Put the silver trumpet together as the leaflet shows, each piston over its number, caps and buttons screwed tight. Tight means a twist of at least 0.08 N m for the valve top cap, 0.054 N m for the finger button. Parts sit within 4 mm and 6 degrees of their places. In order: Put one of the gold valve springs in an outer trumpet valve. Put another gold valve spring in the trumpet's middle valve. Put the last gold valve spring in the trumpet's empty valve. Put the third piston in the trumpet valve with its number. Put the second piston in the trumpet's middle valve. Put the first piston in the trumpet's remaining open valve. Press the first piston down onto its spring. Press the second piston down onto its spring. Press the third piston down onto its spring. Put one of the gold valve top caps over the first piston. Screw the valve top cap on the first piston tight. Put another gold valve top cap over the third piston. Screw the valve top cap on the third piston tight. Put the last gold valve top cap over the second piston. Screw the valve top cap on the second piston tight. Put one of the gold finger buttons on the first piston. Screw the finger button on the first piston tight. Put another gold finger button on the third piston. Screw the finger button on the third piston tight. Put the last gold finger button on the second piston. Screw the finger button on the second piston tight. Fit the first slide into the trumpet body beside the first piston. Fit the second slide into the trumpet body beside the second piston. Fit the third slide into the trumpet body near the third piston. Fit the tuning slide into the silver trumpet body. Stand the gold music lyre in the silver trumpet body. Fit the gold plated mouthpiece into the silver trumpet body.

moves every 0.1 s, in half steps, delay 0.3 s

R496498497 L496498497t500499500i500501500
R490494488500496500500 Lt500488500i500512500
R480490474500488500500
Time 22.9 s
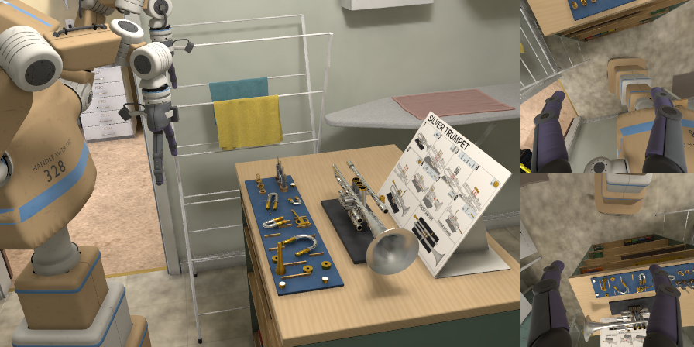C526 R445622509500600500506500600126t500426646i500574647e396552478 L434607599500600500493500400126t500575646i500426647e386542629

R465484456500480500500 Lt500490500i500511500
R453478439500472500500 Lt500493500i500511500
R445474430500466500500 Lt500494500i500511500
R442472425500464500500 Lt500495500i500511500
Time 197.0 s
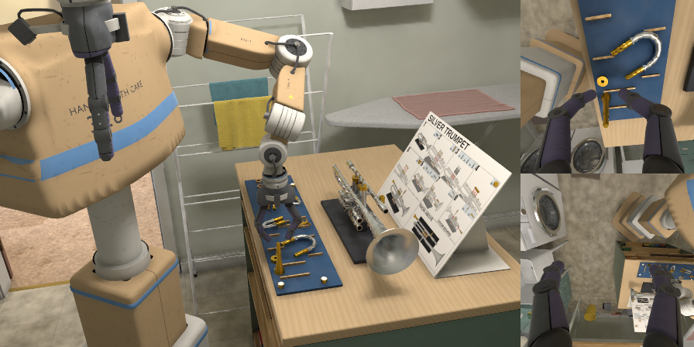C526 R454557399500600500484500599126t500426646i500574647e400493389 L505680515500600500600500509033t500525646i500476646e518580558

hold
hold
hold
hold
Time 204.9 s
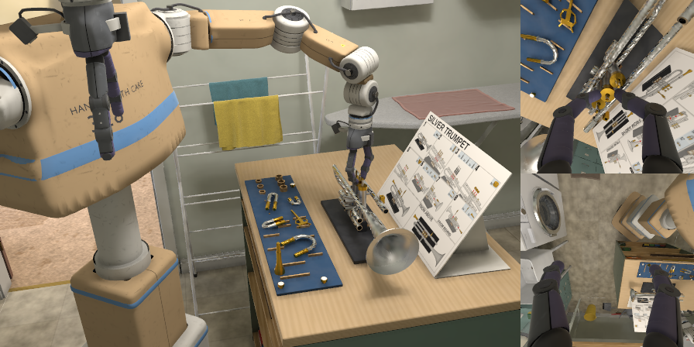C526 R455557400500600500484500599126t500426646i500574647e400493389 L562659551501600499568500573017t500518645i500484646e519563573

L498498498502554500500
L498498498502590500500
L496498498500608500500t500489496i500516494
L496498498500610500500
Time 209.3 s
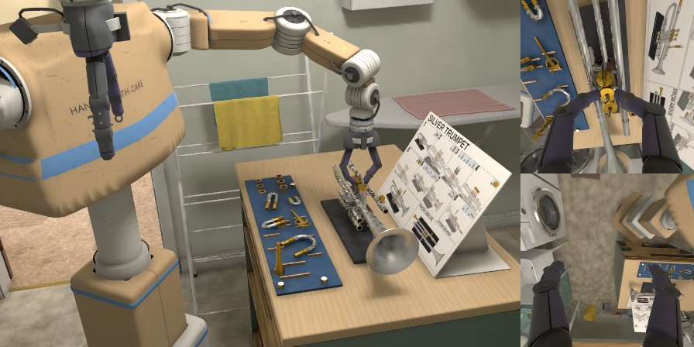C526 R455557400500600500484500599126t500426646i500574647e400493389 L562660551500600501596500472017t500517645i500484646e519562570

Lt500490496i500515494
Lt500491497i500514495
Lt500493498i500510497
L496496498500504500500t500498499i500504499
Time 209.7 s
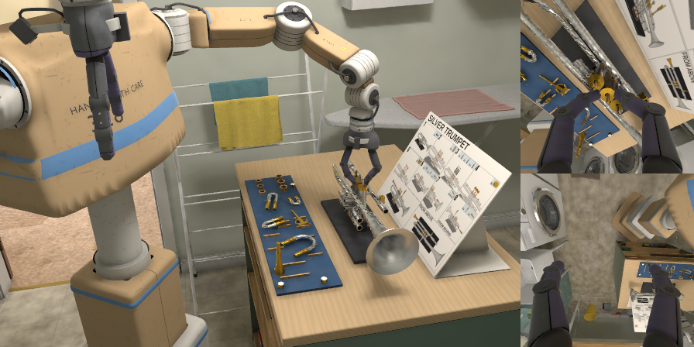C526 R455557400500600500484500599126t500426646i500574647e400493389 L563660551500600501589501454017t500517645i500484646e520561569

L496496498500500500500t500501500i500499500
L496496498500460498500t500503500i500497500
L496496500500414498500t500503500i500497500
L496498500500392500500
L496498500500390500500
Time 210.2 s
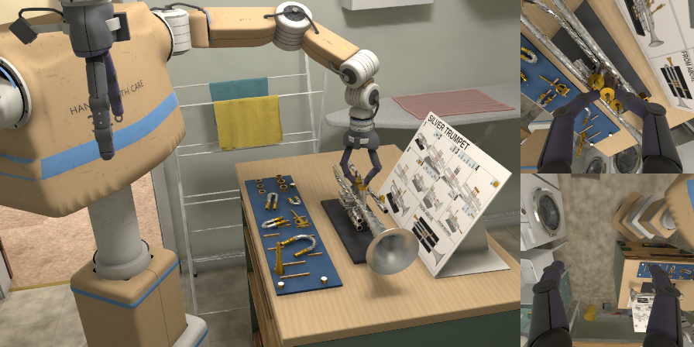C526 R455557400500600500484500599126t500426646i500574647e400493389 L562660551500600501590500457020t500519646i500482646e519561570

L496496500500388500500i500499500
L496496500500394500500t500501500i500499500
L496496500500426500500i500499500
L496498500500460500500t500496500i500504500
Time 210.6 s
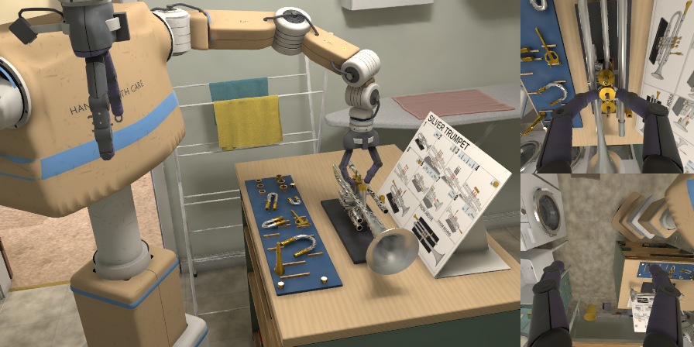C526 R455557400500600500484500599126t500426646i500574647e400493389 L563660551500600501594500533025t500521646i500480646e519565571

L496496500500488500500t500493498i500511497
L496496498500512500500t500496500i500504500
L496496498500552500500t500493498i500511496
L496496498500590500500t500487495i500520492
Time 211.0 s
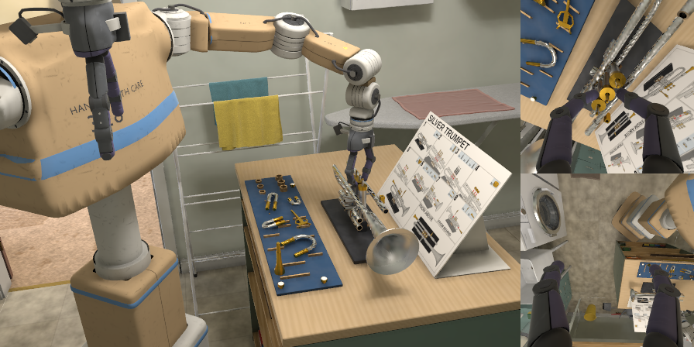C526 R455557400500600500484500599126t500426646i500574647e400493389 L562660551499600500569500572020t500519646i500482646e519567571

L496496498500608500500t500485494i500523490e506480488
L496496500500614498500i500520491
L496494500500614498500t500487495i500518492
L496496498500606500500t500491497i500513495
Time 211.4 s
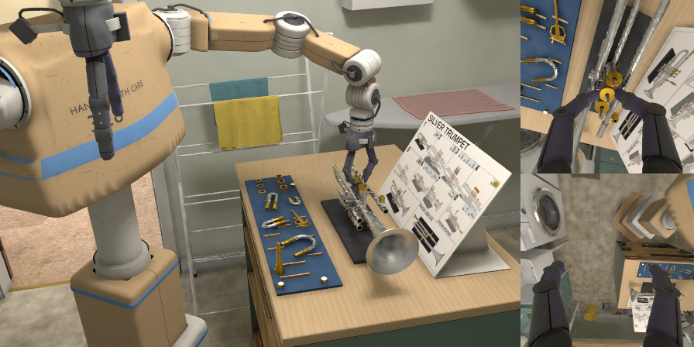C526 R455557400500600500484500599126t500426646i500574647e400493389 L562660551499600500594501534017t500518645i500484646e519564570

L496496498500570500500t500497499i500505499
L496494498500524500500t500501500i500499500
L496496500500464500500t500503500i500497500
L498496498500414500500
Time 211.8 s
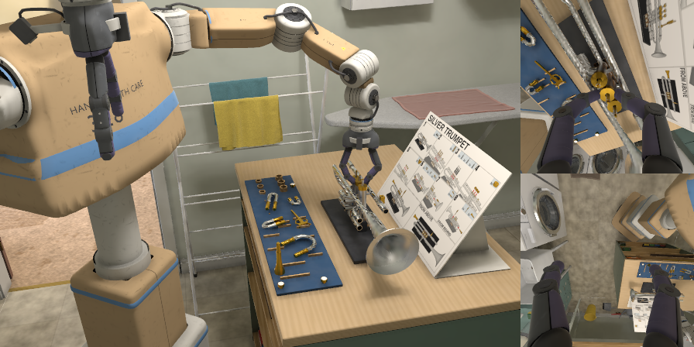C526 R455557400500600500484500599126t500426646i500574647e400493389 L562660551500600501591500458018t500518645i500483646e520561570

L496496500500392500500
L496496500500386500500i500499500
L496498500502388500500
L496498500502396500500t500501500i500499500
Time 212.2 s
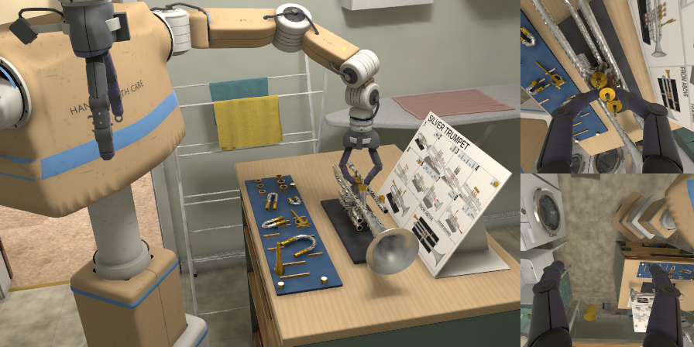C526 R455557400500600500484500599126t500426646i500574647e400493389 L563660551500600500600500492024t500521646i500480646e519563570

L494496498500426500500
L496496500500462500500t500496500i500503500
L496496500t500493498i500510497
L496496498500512500500t500497500i500503500
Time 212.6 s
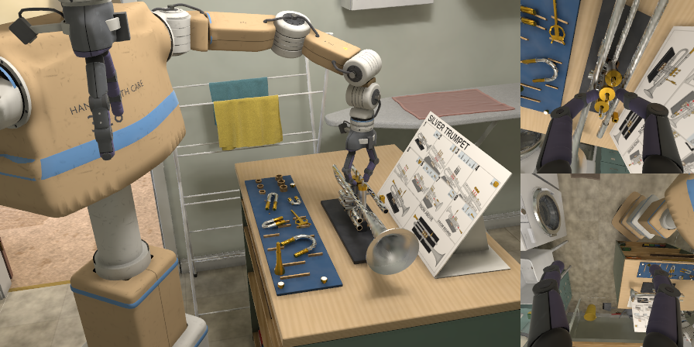C526 R455557400500600500484500599126t500426646i500574647e400493389 L563660551499600501576500565025t500521646i500480646e519566570

L496496498500552500500t500493497i500511496
L496496498500590498500t500484494i500523490
L496496498500610498500t500480491i500529485e504480496
L496496500500612500500t500482492i500526487
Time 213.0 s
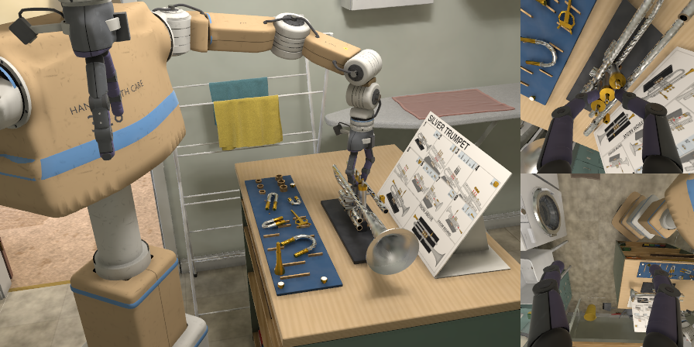C526 R455557400500600500484500599126t500426646i500574647e400493389 L563660551499600501580500560019t500518645i500482646e519566570

L496494500500612500500t500483493i500525489
L496494500500606500500t500488495i500518493
L496494500500572500500t500496499i500507498
L496496500500524500500t500501500i500499500
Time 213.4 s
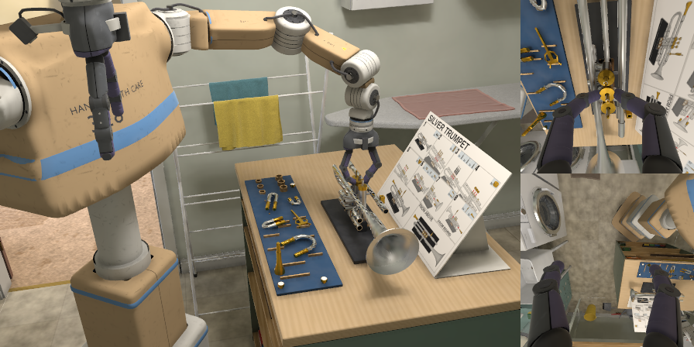C526 R455557400500600500484500599126t500426646i500574647e400493389 L562660551500600501600500493016t500517645i500484645e519562570

L496496498500464500500t500503500i500498500
L496496498500414500500
L496496500500392500500
L496496500500386500500i500500499
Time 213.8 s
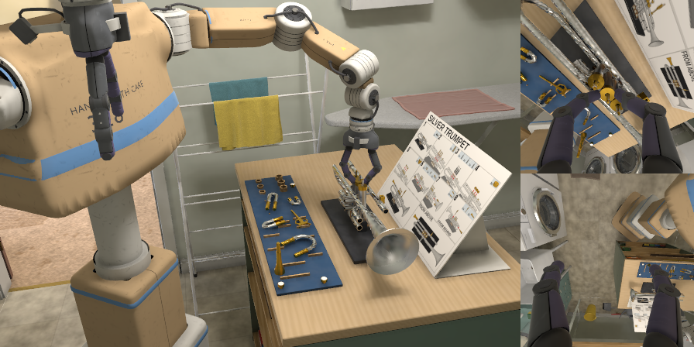C526 R455557400500600500484500599126t500426646i500574647e400493389 L562660551500600501590500457020t500519646i500482646e519562570

L496498500500390500500
L496498500502396500500i500499500
L496496500502426500500
L496496498500460500500t500497501i500497501
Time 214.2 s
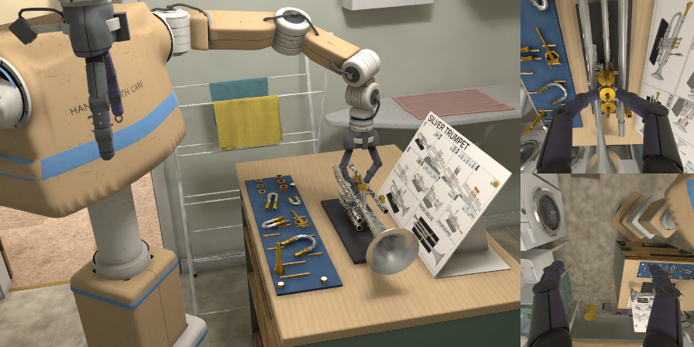C526 R455557400500600500484500599126t500426646i500574647e400493389 L563660551500600500590500543023t500520645i500481645e519565571

L496496498500488500500t500491497i500514496
L496496500500512500500t500479491i500530486
L496496498500554500500t500474486i500539478
L496496498500590498500t500477489i500533482e506482494
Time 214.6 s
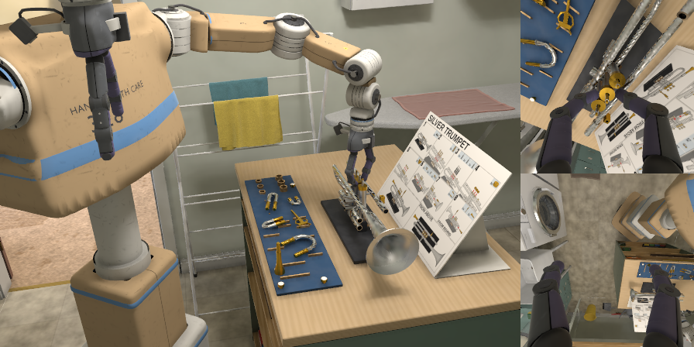C526 R455557400500600500484500599126t500426646i500574647e400493389 L563660551499600501569500572023t500519646i500480646e519567570

L496494498500608498500t500479490i500531484
L496494500500612500500t500480491i500529486
L496496498500612500500t500481492i500527487
L496496498500604500500t500482493i500526488
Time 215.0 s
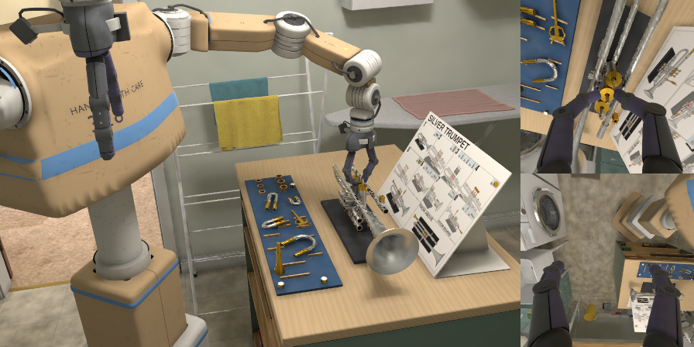C526 R455557400500600500484500599126t500426646i500574647e400493389 L563660551500600501594500533016t500517645i500484645e519564570

L496494500500566500500t500483493i500525489
Lt500484493i500524489
Lt500485493i500522490
L496496498t500486494i500520491
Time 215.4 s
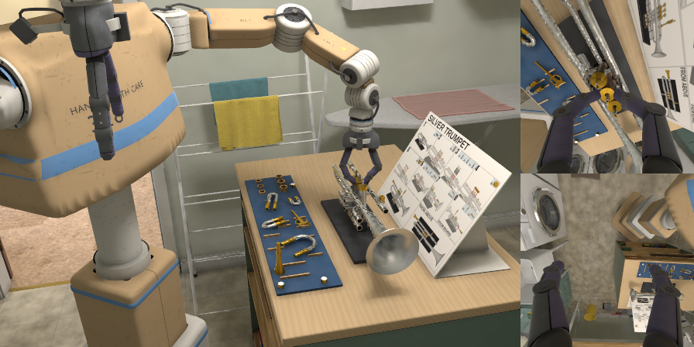C526 R455557400500600500484500599126t500426646i500574647e400493389 L563660551500600501591500458016t500517645i500484645e520561570

L496496498500500500500t500490496i500515494
L496496498500504500500t500497499i500505499
L496496500500500500500t500501500i500499500
L496496498500460500500t500503500i500497500
L496496498500414498500
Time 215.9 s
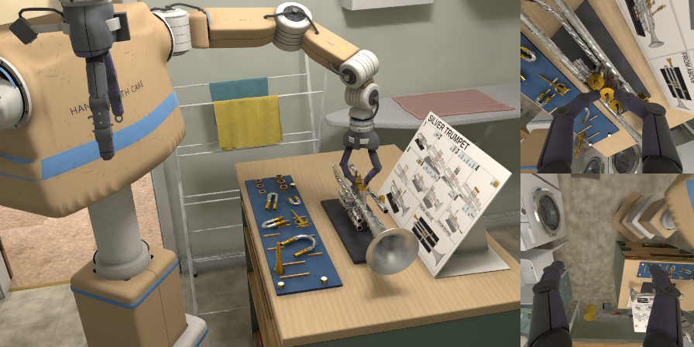C526 R455557400500600500484500599126t500426646i500574647e400493389 L562660551500600501589500453018t500517645i500483646e520561570

L496496500500394498500
L496496500500390500500
L496498500500386502500
L496498500500396500500
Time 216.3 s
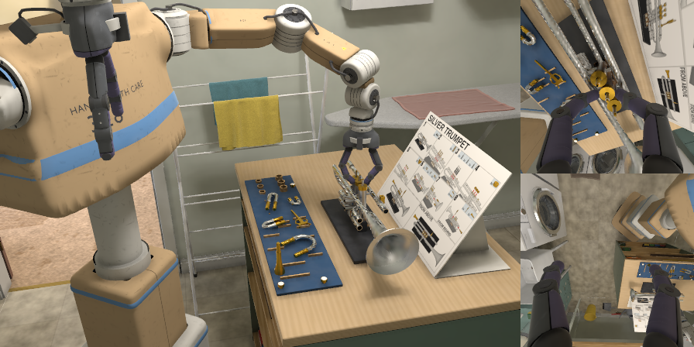C526 R455557400500600500484500599126t500426646i500574647e400493389 L562660551500600501600500492023t500520645i500480646e519563571

L496496500500426500500t500501500i500499500
L496496500500462500500t500497501i500503501
L494496498500490500500
L496496498500512500500t500499500i500500501
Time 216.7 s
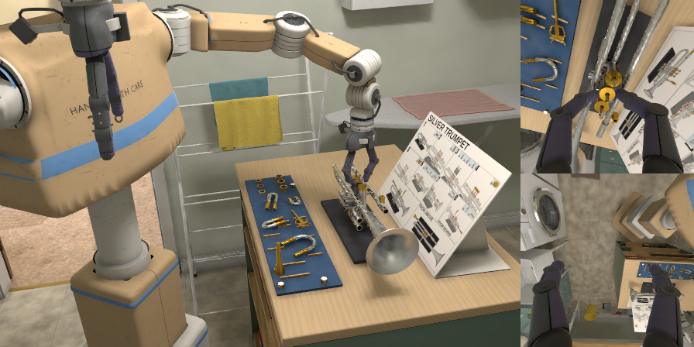C526 R455557400500600500484500599126t500426646i500574647e400493389 L563660551499600500573500568024t500521645i500480646e519567571

L496496498500552500500t500492496i500511495
L496498498500590500500t500484492i500523489e502484490
L496496498500610500500t500484493i500524489
L496494498500612498500
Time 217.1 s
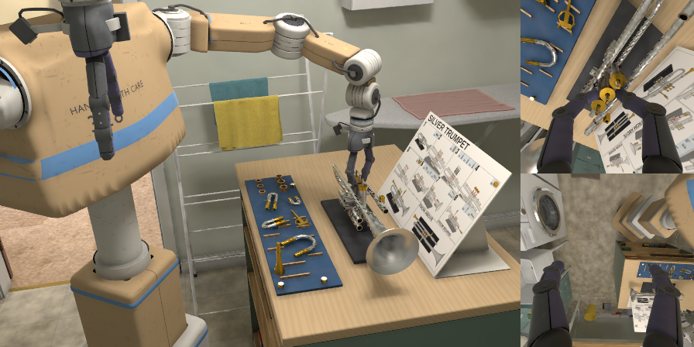C526 R455557400500600500484500599126t500426646i500574647e400493389 L563660551499600500580500560020t500518646i500482646e519566570

L496494498500612498500t500483493i500525488
L496494500500606500500t500487495i500519492
L496494500500568500500t500496499i500507498
L496496498500522500500t500501500i500499500
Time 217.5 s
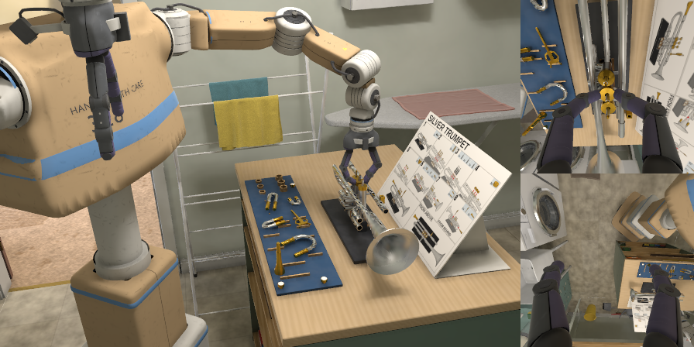C526 R455557400500600500484500599126t500426646i500574647e400493389 L562660551500600501600500492017t500517645i500484645e519562570

L496496498500464500500t500502500i500498500
L496496500500414500500
L496496500500392500500
L496496500500388500500
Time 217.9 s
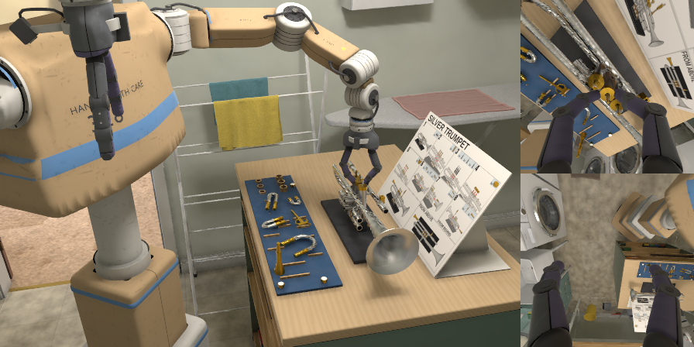C526 R455557400500600500484500599126t500426646i500574647e400493389 L562660551500600501590500457020t500518645i500482646e519562570

L496496500502388500500
L496498500502396500500
L496498498500424500500
L496496500500460500500t500497499i500505499
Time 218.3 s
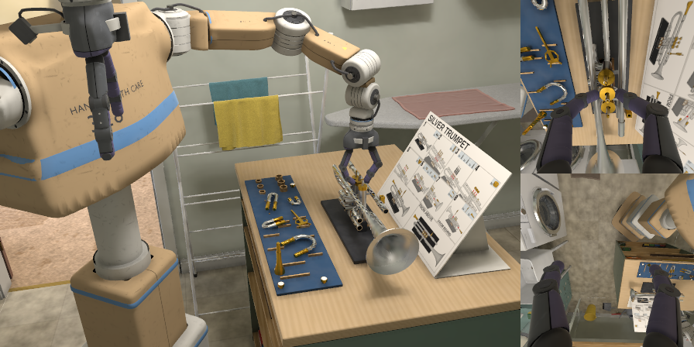C526 R455557400500600500484500599126t500426646i500574647e400493389 L562660551500600500594500533022t500520645i500481645e519565570

L496496500500490500500t500486495i500521492
L496496498500512500500t500476488i500535481
L496496498500552500500t500474487i500537478e502486492
L496496500500590498500t500475488i500535480
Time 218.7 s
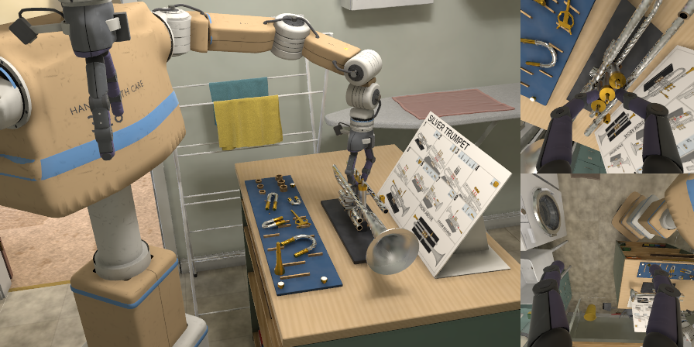C526 R455557400500600500484500599126t500426646i500574647e400493389 L563660551499600500569500572018t500518645i500483645e519567570

L496494500500608498500t500477489i500533482
L496494500500610500500t500479491i500531484
L496494498500612500500t500480491i500530485
L496496498500604500500t500485494i500523490
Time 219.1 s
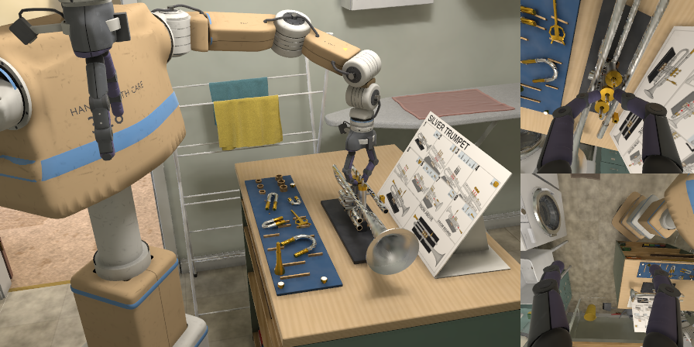C526 R455557400500600500484500599126t500426646i500574647e400494389 L562661551500600501594500534016t500516644i500484645e519564571

L496496498500568500500t500495498i500508497
L496494500500524500500t500501500i500499500
L496496500500464498500t500502500i500499500
L496496498500414498500
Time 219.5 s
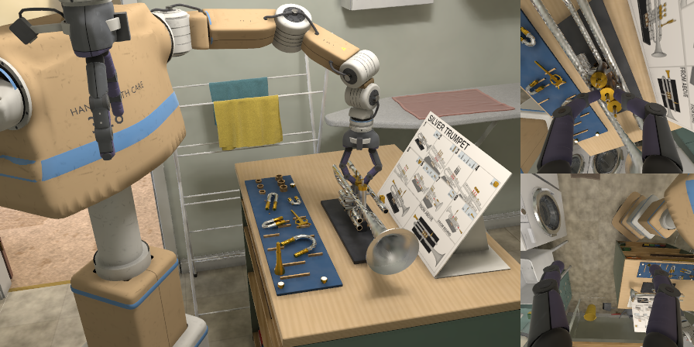C526 R455557400500600500484500599126t500426646i500574647e400493389 L562660551500600501591500458017t500517645i500484645e520561570

L496496500500392500500
L496496500500388500500
L496498500500386500500t500499499i500501499
L496498500500394500500
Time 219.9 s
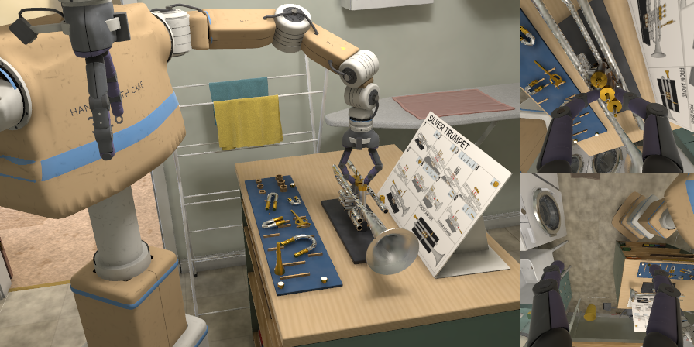C526 R455557400500600500484500599126t500426646i500574647e400493389 L562660551500600501600500492021t500520645i500482646e519563571

L496496500500426500500
L496496498500462500500t500503502i500498501
L496496500500490500500t500492498i500514496
L496496498500512500500t500480492i500530486
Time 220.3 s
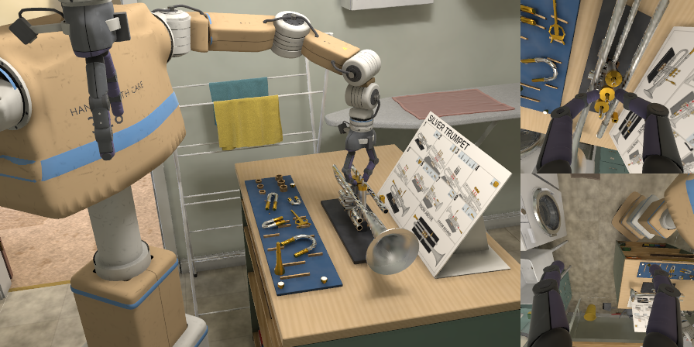C526 R455557400500600500484500599126t500426646i500574647e400494389 L563660551500600500576500565021t500519644i500481645e519567571

L496496500500552500500t500472486i500539477e504486490
L496496500500590500500t500475487i500536478
L496496500500608500500t500476489i500534481
L496494500500612500500t500478490i500532483
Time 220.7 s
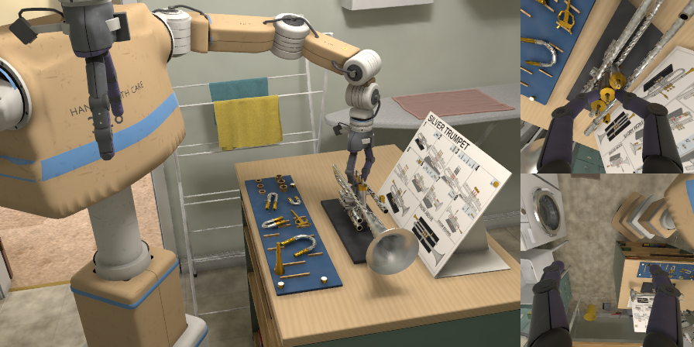C526 R455557400500600500484500599126t500426646i500574647e400493389 L562660551500600500575500566017t500518644i500484645e519566571

L496494498500612500500t500480491i500531484
L496496498500604498500i500530485
L496496500500566498500t500481492i500528486
L496496500500524500500t500482492
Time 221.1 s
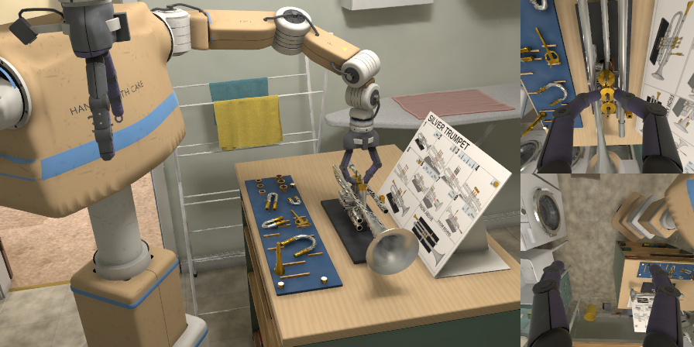C526 R455557400500600500484500599126t500426646i500574647e400493389 L562660551499600501600501493016t500517644i500484645e519562570

Li500527487
Lt500483493i500526488
Lt500487495i500520492
L496496498500504500500t500496499i500507498
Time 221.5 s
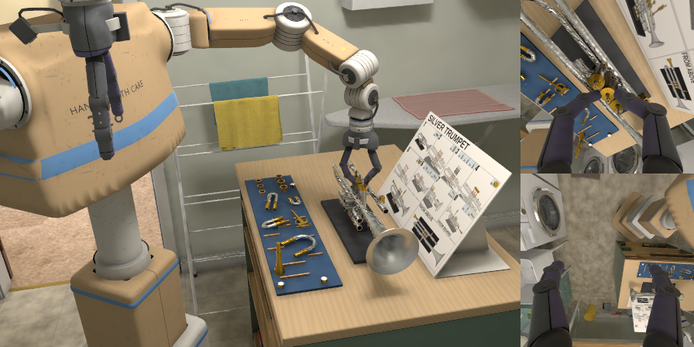C526 R455557400500600500484500599126t500426646i500574647e400493389 L562660551500600501589500454016t500517645i500484645e520561570

L496496498500500500500t500501500i500499500
L498496498500458498500t500502500i500498500
L498496500500414498500
L496496500500392500500
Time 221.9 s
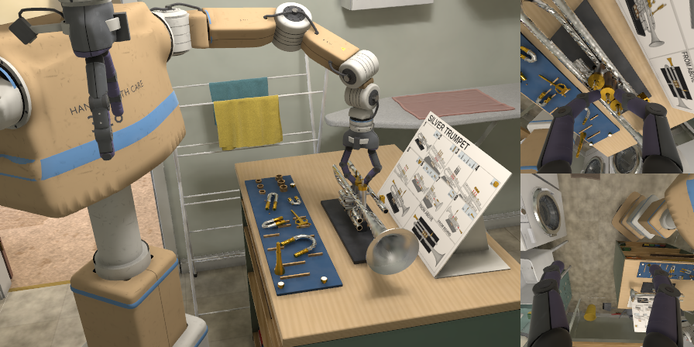C526 R455557400500600500484500599126t500426646i500574647e400493389 L562660551500600501589500454019t500518645i500483646e520561570

L496496500500388500500
L496498500500388500500
L496498500500396500500t500499500
L496496500500428500500
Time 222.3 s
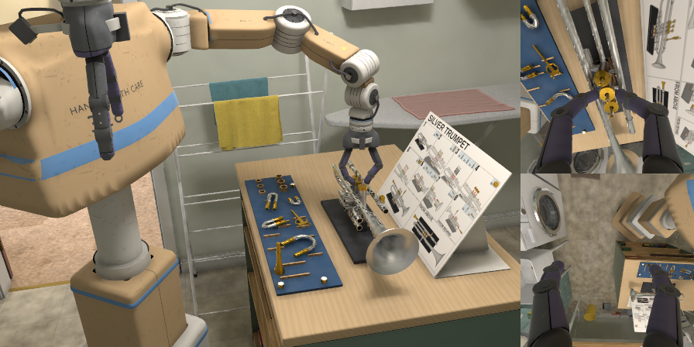C526 R455557400500600500484500599126t500426646i500574647e400493389 L563660551500600500599500514022t500520645i500481646e519564571

L496496498500462500500t500502501i500499501
L494496500500490500500t500491497i500515495
L496496498500512500500t500479491i500530485
L496496498500552500500t500472486i500538477
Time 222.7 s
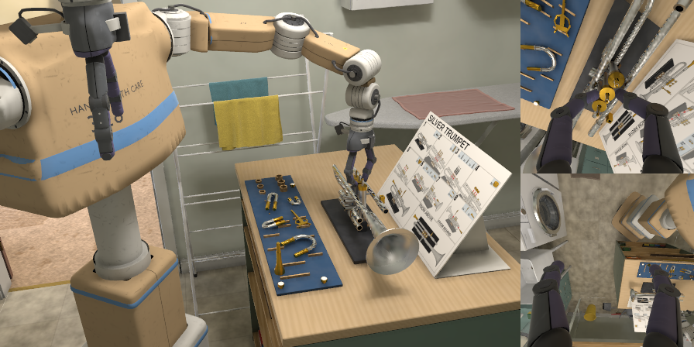C526 R455557400500600500484500599126t500426646i500574647e400493389 L563660551500600500570500572023t500520645i500481646e519567571

L496496498500590500500t500476489i500534481e506482488
L496494500500608500500t500478489i500532483
L496494498500612500500t500480491i500530485
L496496498500614500500t500481491i500528486
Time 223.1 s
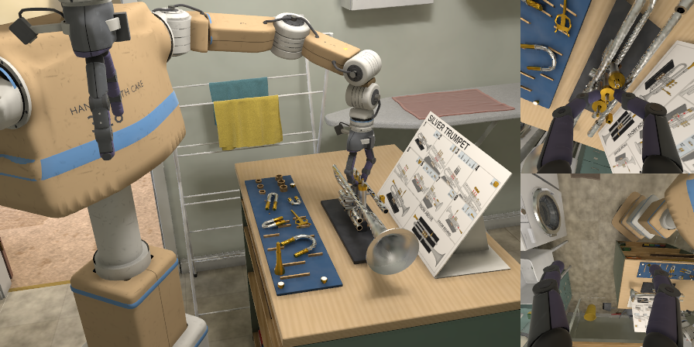C526 R455557400500600500484500599126t500426646i500574647e400493389 L562661551499600500590500543016t500517645i500484645e519565570

L496494498500604498500t500486494i500521491
L496494498500568498500t500495498i500508497
L496496498500524500500t500501500i500499500
L496496498500464500500t500502500i500498500
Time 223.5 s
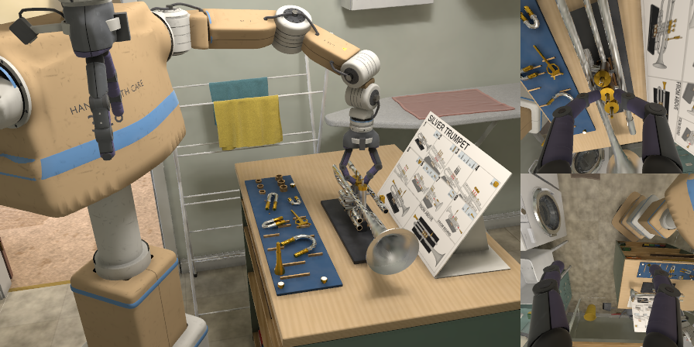C526 R455557400500600500484500599126t500426646i500574647e400493389 L562660551500600501593500464016t500517645i500484645e519561570

L496496500500414500500
L496496500500392500500
L496496500500388500500
L496496500500388500500
